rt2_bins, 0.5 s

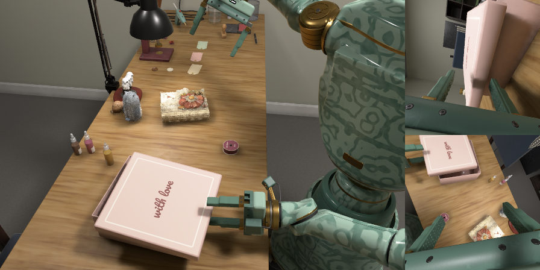R 354 -374 372, 55 -4 -84, 51 -77 37, 110. L 566 -104 100, 72 -69 -7, -5 5 -100, 66. Camera 867 258 746, -45 -61 -65, -80 60 -1

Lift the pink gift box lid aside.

0 128 128 128 128 128 128 0 131 124 130 120 122 129 140
